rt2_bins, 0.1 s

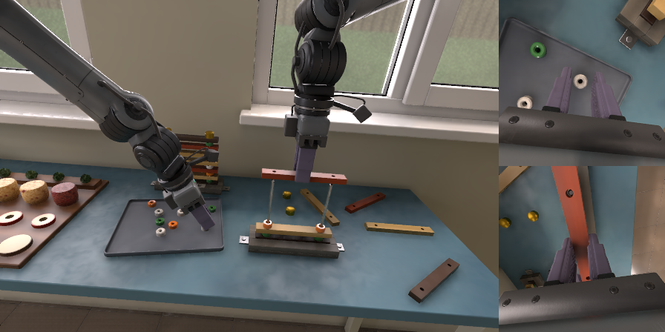R 277 6 189, -4 0 -100, -100 0 4, 21. L 302 208 37, 18 -40 -90, -91 -42 0, 30. Base. Camera -188 110 429, 89 0 -45, 4 -100 6

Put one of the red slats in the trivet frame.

0 128 128 126 123 128 128 255 128 128 128 128 128 128 174 128 128 128
